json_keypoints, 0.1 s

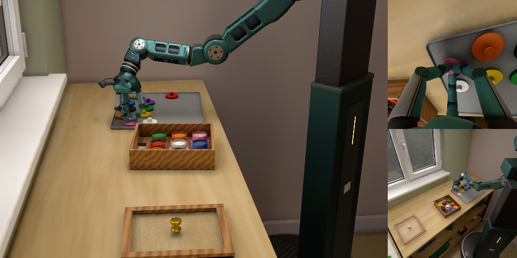R 465 408 29, -13 8 -99, -3 -100 -7, 8, tips 0 -13 152, 7 4 150, -13 8 152. Base. Camera -879 1620 710, 61 -70 -37, -76 -65 0
{"arm": {"points": [480.8, 398.4, 147.7, 465.2, 421.3, 30.2, 464.4, 393.9, 28.1], "thumb": [0.0, -12.6, 151.7], "index": [7.1, 4.1, 150.4], "middle": [-13.3, 7.7, 152.1]}, "base": [0.0, 0.0, 0.000]}

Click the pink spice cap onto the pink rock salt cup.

{"arm": {"points": [479.8, 398.3, 163.6, 464.2, 420.7, 46.0, 463.4, 394.5, 44.1], "thumb": [0.0, 5.4, 141.7], "index": [-11.9, -6.9, 136.4], "middle": [10.7, -6.3, 136.1]}, "base": [-0.3, 0.0, 0.000]}
